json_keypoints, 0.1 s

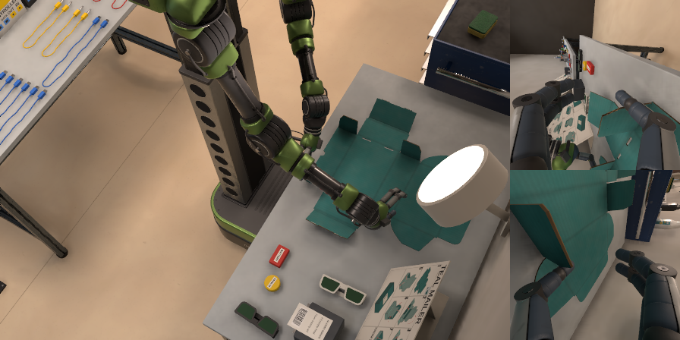R 603 -110 85, 27 81 -52, 4 53 85, 60, tips 0 -39 145, 12 38 147, -12 38 147. L 273 -157 86, 14 -93 -34, -1 34 -94, 60, tips 0 39 145, 12 -38 147, -12 -38 147. Base. Camera 821 -953 1832, -34 37 -86, 85 51 -12
{"right": {"points": [571.0, -207.7, 147.5, 601.8, -131.1, 51.7, 604.8, -89.2, 119.3], "thumb": [0.0, -39.1, 145.4], "index": [11.5, 37.6, 146.7], "middle": [-11.5, 37.6, 146.7]}, "left": {"points": [256.2, -44.9, 126.5, 272.2, -143.0, 48.3, 273.2, -170.1, 123.0], "thumb": [0.0, 38.9, 145.3], "index": [11.5, -37.7, 146.5], "middle": [-11.5, -37.7, 146.5]}, "base": [0.0, 0.0, 0.000]}

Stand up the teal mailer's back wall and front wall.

{"right": {"points": [560.4, -207.8, 156.7, 589.0, -130.5, 60.8, 591.9, -88.5, 128.7], "thumb": [0.0, -38.8, 145.4], "index": [11.5, 37.4, 147.2], "middle": [-11.5, 37.4, 147.2]}, "left": {"points": [270.1, -44.1, 137.1, 286.5, -141.9, 58.7, 287.4, -169.3, 133.7], "thumb": [0.0, 39.6, 145.0], "index": [11.5, -37.6, 146.9], "middle": [-11.5, -37.6, 146.9]}, "base": [-0.1, -0.2, 0.000]}
